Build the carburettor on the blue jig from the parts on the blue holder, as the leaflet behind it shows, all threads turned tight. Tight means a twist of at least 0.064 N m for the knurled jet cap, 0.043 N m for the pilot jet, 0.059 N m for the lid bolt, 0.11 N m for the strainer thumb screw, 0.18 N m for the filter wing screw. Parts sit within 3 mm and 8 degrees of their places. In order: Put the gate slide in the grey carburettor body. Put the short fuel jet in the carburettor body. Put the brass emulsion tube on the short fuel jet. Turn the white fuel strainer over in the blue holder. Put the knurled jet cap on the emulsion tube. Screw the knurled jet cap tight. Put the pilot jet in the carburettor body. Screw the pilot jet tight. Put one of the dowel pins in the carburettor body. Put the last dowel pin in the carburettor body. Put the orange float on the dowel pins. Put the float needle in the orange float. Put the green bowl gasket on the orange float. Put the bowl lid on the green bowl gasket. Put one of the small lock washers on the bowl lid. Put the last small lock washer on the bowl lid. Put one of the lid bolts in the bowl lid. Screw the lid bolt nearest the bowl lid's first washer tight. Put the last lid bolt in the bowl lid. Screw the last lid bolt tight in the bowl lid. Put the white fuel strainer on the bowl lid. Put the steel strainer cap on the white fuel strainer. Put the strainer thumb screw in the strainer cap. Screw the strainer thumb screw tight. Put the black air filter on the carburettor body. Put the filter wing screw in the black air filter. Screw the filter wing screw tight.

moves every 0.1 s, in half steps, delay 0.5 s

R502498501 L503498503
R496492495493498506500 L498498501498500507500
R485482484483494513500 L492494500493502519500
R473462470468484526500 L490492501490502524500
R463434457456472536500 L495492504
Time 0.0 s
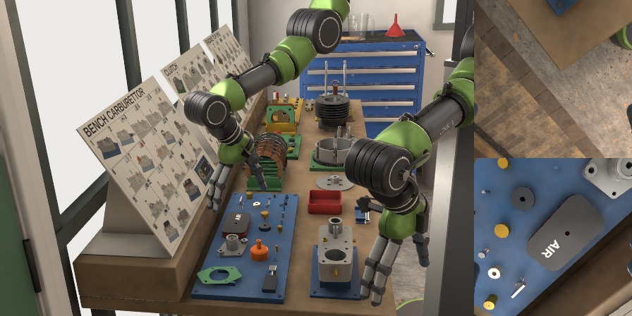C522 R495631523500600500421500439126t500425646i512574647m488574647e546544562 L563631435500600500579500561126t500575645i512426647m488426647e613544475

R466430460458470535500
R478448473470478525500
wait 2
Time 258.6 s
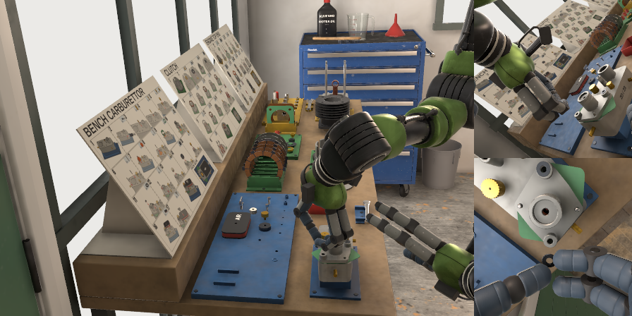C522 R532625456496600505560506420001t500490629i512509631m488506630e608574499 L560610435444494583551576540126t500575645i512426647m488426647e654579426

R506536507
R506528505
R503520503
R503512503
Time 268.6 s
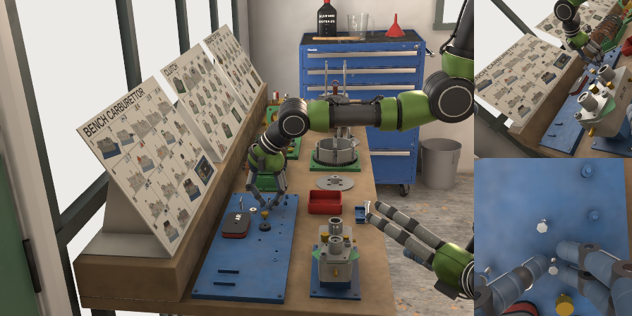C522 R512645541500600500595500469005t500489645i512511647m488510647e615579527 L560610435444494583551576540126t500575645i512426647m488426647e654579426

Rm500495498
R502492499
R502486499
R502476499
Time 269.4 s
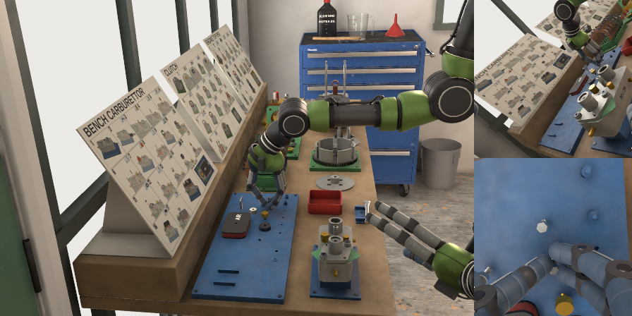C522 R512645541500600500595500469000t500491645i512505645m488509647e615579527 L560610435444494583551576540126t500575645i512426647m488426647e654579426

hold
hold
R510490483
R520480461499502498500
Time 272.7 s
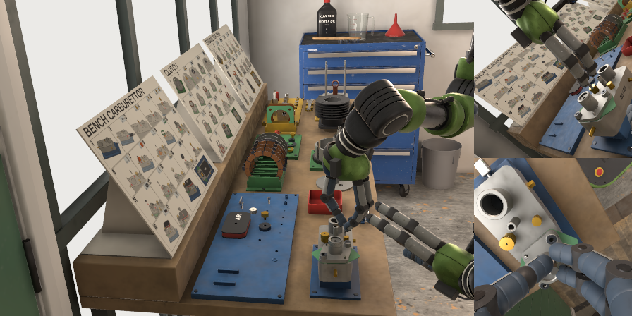C522 R547621468502600494577495436000t500491645i512505645m488509647e624580515 L560610435444494583551576540126t500575645i512426647m488426647e654579426

hold
hold
R504500501
R504500499502500499500
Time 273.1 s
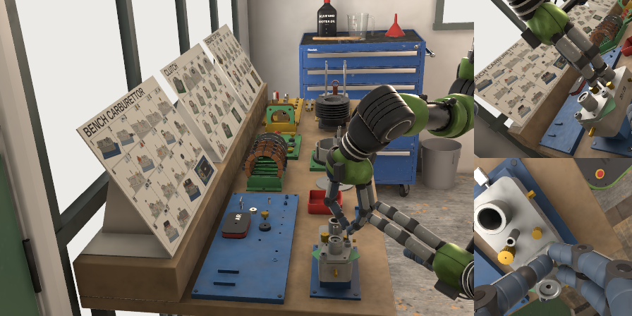C522 R548623470501600494577495436000t500491645i512505645m488509647e626580517 L560610435444494583551576540126t500575645i512426647m488426647e654579425

R502502499
R502504499
R502506501
R502508501
R502506501
R502506499
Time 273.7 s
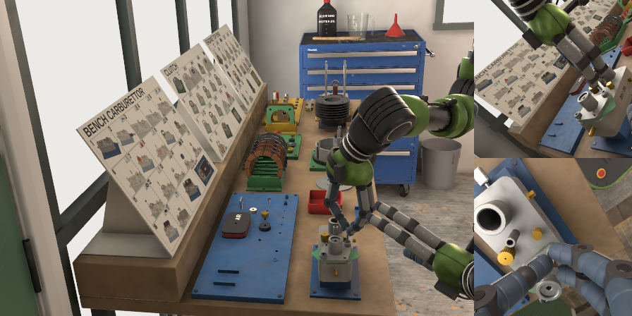C522 R548624470501600494577496436000t500491645i512505645m488509647e626581517 L560610435444494583551576540126t500575645i512426647m488426647e654579425

hold
hold
Rt500502499m500494498
hold
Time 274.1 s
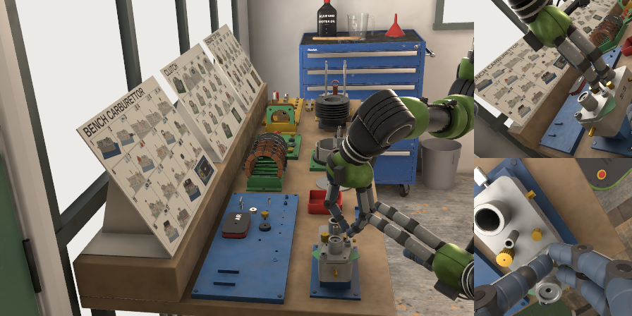C522 R548625470501600495577496436000t500491645i512505645m488509647e626580517 L560610435444494583551576540126t500575645i512426647m488426647e654579425

R502498501
hold
hold
hold
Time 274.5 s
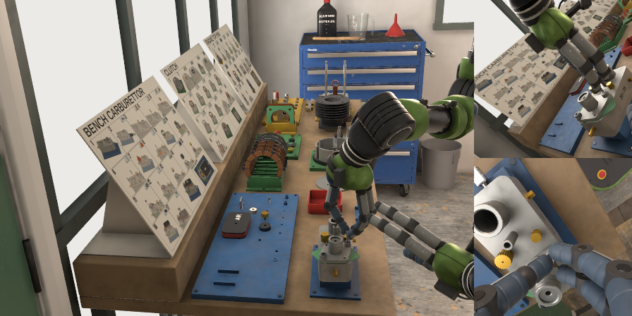C522 R548626469501600495577496436000t500491645i512505645m488509647e626580517 L560610435444494583551576540126t500575645i512426647m488426647e654579425

R502502501
R502508501
R501512502
R501512502
R501512502
R502510501
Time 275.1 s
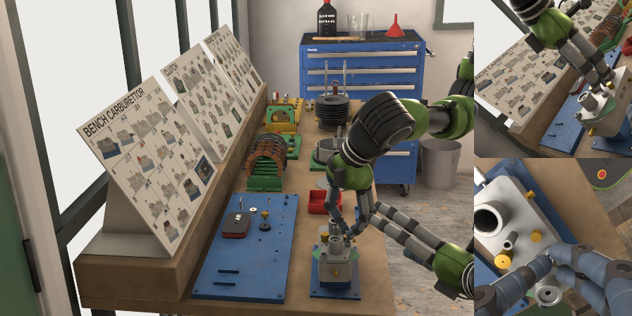C522 R548626469501600495577496436000t500491645i512505645m488509647e626580517 L560610435444494583551576540126t500575645i512426647m488426647e654579425

R502508501
Rm500495498
Rt500501500m500498499
Rt500499500i500501500m500501500
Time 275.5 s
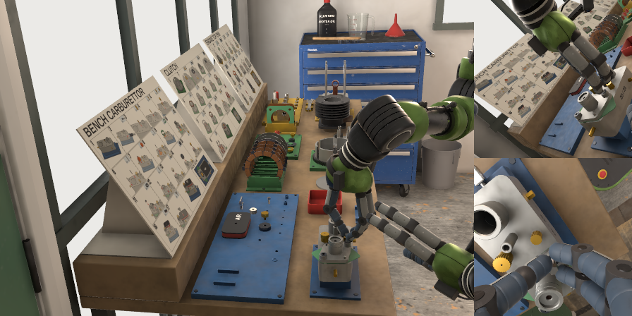C522 R548627470501600495577496436000t500491645i512505645m488509647e626581517 L560610435444494583551576540126t500575645i512426647m488426647e654579425

Rt500498500i500503500m500502500
Rt500496500i500504500m500504500
Rt500495500i500505500m500505500
Rt500494500i500507501m500506500
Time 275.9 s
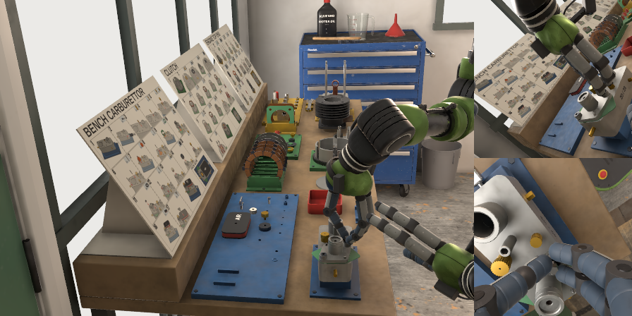C522 R548629470501600495577496436000t500491645i512505645m488509647e626581517 L560610435444494583551576540126t500575645i512426647m488426647e654579425

Ri500506501
Ri500505501
Ri500503501m500501499
hold
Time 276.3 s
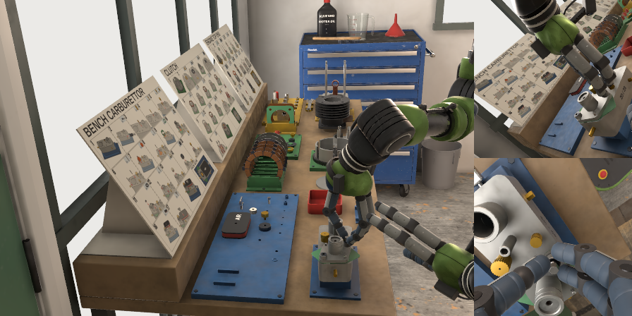C522 R548629470501600495577496436004t500488645i512508645m488511647e626581517 L560610435444494583551576540126t500575645i512426647m488426647e654579425

R502492501
R502486499500502500500t500496500i500505500m500504500
R501484498498508501500t500494500i500507500m500506500
R499484496496516501500
R498488494493526504500
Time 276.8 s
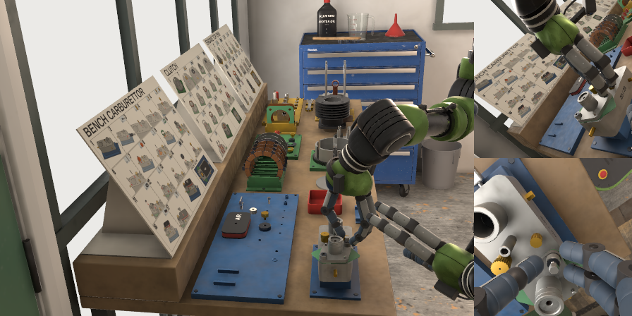C522 R548629470501600495577496436015t500483645i512515646m488516647e626581517 L560610435444494583551576540126t500575645i512426647m488426647e654579425

R498490494491534505500
R498492494489540505500
R498494494489544505500
R498494494487544506500
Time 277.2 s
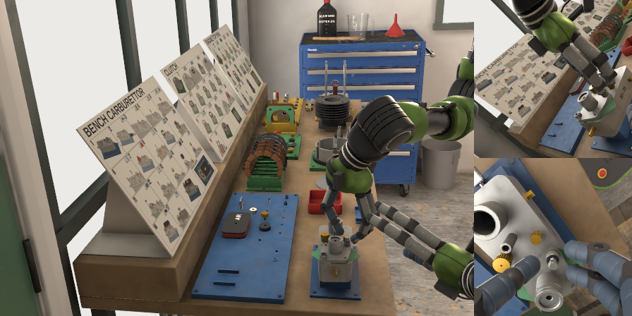C522 R548627469501600495575496434023t500479645i512520646m488520646e626580517 L560610435444494583551576540126t500575645i512426647m488426647e654579425

R498494494487546506500
R498494492487544506500
R498494492488544503500
R498496492490536503500
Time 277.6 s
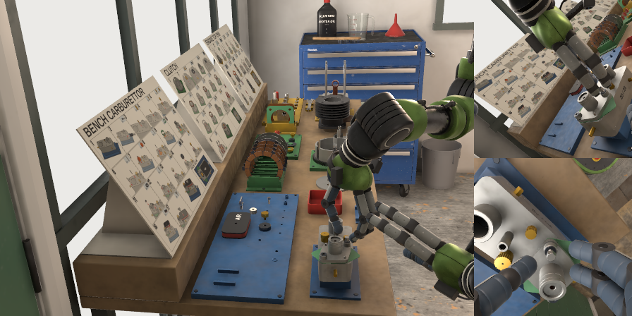C522 R547626468497599490563494422028t500477645i512522646m488522646e625580516 L560610435444494583551576540126t500575645i512426647m488426647e654579425

R498498492492528502500
hold
R501500498498510501500
hold
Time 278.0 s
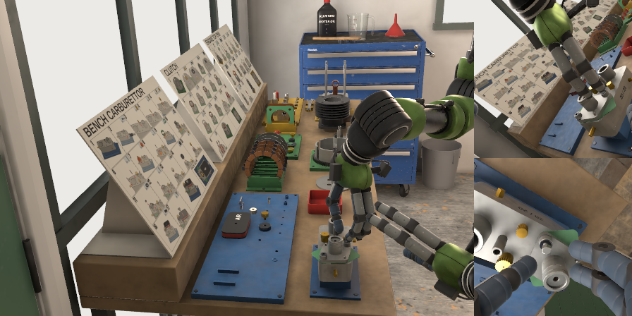C522 R547625467491598484542490410028t500477645i512522646m488522646e624580515 L560610435444494583551576540126t500575645i512426647m488426647e654579425

R502498499500502500500
hold
hold
R504510493
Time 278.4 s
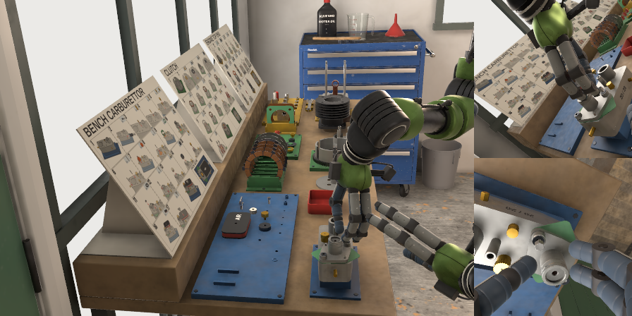C522 R546625466487598482529486405028t500477645i512522646m488522646e623580515 L560610435444494583551576540126t500575645i512426647m488426647e654579425

R507520490
R517520493
R526512503
R530504497
R535502490
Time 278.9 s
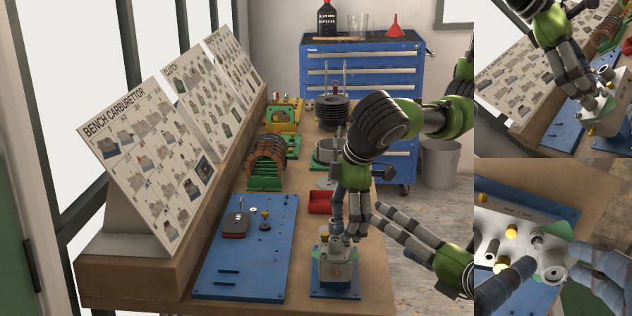C522 R546625465487598482527486405028t500477645i512522646m488522646e623580514 L560610435444494583551576540126t500575645i512426647m488426647e654579426

R531490491
R516478497t500506499
R485482498498498501500t500508499
R458496498
